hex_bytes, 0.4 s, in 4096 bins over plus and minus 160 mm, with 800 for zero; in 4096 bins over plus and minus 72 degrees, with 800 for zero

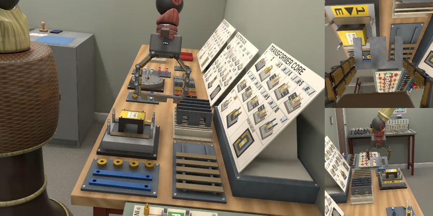R 23 327 818, -2 90 -44, 100 0 -4, 119. Base. Camera 498, 4 41 91, 100 -9 0

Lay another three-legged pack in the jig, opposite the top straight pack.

5475DAAEE8069BF7FA2B4800800800
